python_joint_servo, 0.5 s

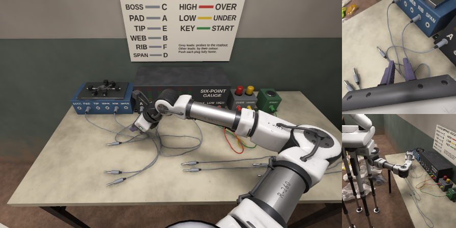R joints 37 91 -91 124 -89 48 -3, 613 313 879, 3 66 -75, 100 -2 2, 22. Torso joints 569. Base. Head 20 44. Camera 248 28 1365, 68 24 -69, 34 -94 0
arm.servo_j([0.652, 1.586, -1.584, 2.156, -1.545, 0.834, -0.061])
arm.gripper.move(0.022)
torso.move(0.569)
base.move(0.000, 0.000, 0.000)
head.move(0.342, 0.761)

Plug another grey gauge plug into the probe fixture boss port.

arm.servo_j([0.563, 1.498, -1.575, 2.066, -1.336, 0.941, -0.490])
